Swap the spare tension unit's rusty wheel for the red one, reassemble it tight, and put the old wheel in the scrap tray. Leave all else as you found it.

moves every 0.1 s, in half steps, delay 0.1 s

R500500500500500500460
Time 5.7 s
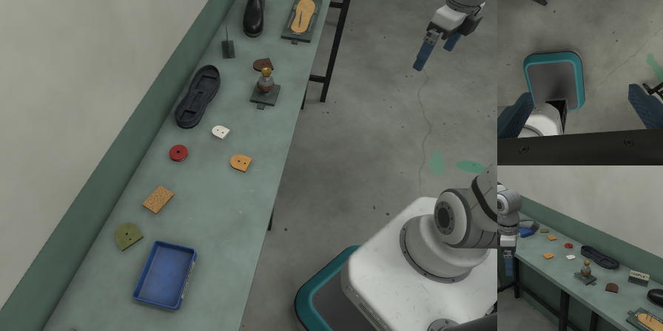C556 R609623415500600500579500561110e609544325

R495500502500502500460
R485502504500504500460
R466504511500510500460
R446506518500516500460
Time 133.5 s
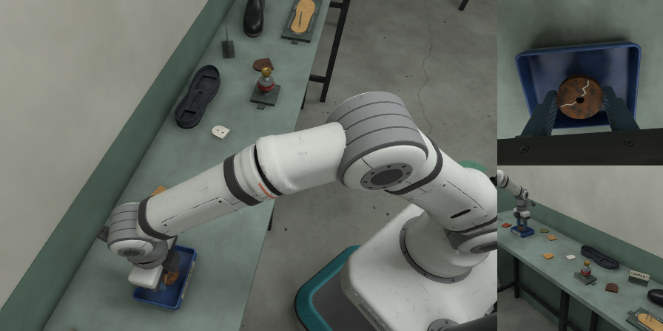C556 R454676302500600499522501598051e537575312

R500516500
R500508500500500500512
hold
hold
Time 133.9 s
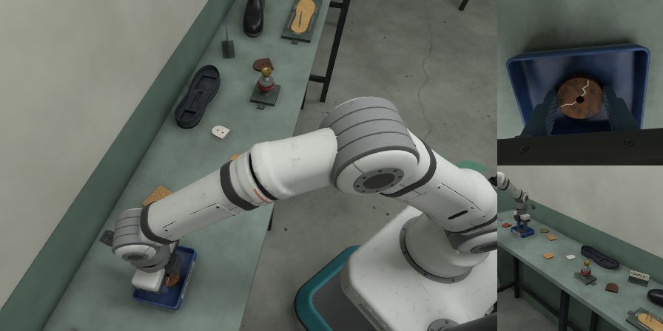C556 R454680302500600499522501598056e535577312

hold
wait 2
R502488501
R502472501
R502446501
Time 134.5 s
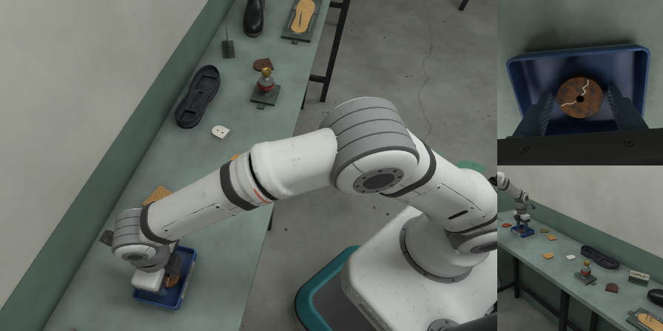C556 R454679302500600499522501598063e535576312

R506426501
R525414502
R548414506
R559422509
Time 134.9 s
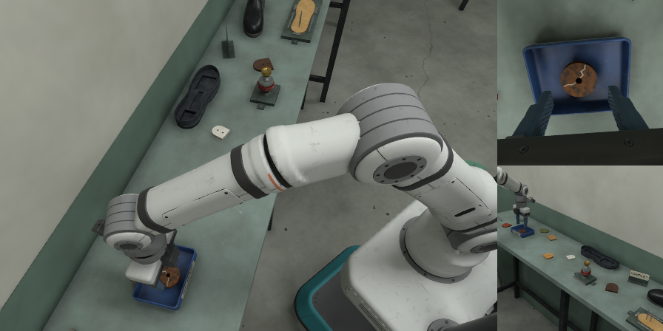C556 R456666302500600499522501598063e541571313

R559434509
R546454505
R530470502
R514486502
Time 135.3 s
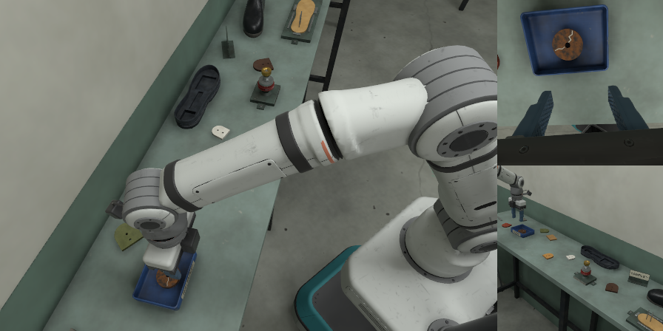C556 R467653304499600499522501598063e553561314

hold
hold
hold
hold
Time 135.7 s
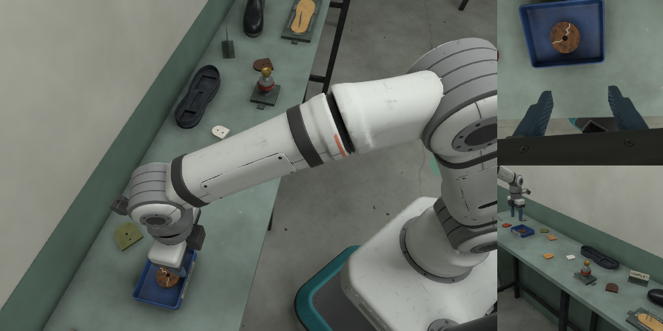C556 R469651304500600499522501598063e555559314

hold
hold
hold
hold
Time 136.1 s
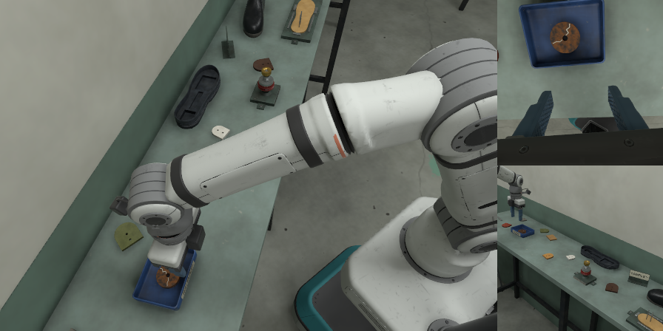C556 R469651304500600499522501598063e555559314

hold
hold
hold
hold
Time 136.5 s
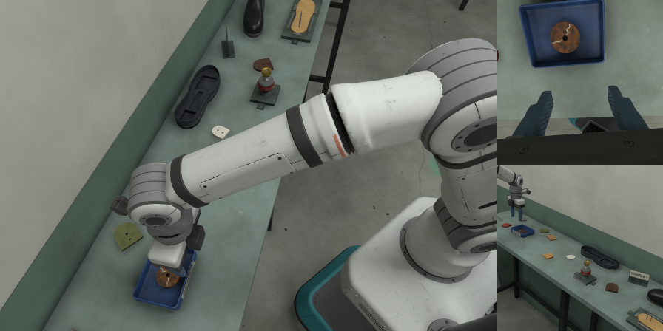C556 R469651304500600499522501598063e555559314

done
